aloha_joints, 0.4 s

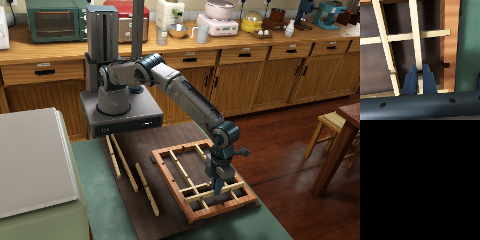R joints -7 55 20 56 -19 66 -66, 730 180 850, 10 0 -99, 99 1 10, 8. Torso joints 405. Base. Camera 1312 -316 1627, -72 40 -56, 41 91 12
[-0.114, 0.955, 0.349, 0.975, -0.340, 1.158, -1.154, 0.07, 0.405, 0.000, 0.000, 0.000]

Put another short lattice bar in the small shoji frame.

[-0.126, 1.055, 0.357, 0.808, -0.317, 1.312, -1.195, 0.00, 0.405, 0.000, 0.000, 0.001]
